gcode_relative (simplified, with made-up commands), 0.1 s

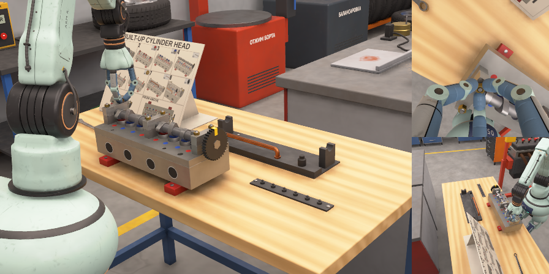R 386 149 165, 0 1 -100, -15 -99 -1, 9, tips 0 -12 147, 11 6 146, -12 6 146. Base. Camera -793 -885 655, 78 50 -38, 51 -86 -6

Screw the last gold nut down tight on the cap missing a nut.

G91 G1 X0.2 Y-0.3 Z0.0 A0.0 B0.0 C-11.9 S0.0
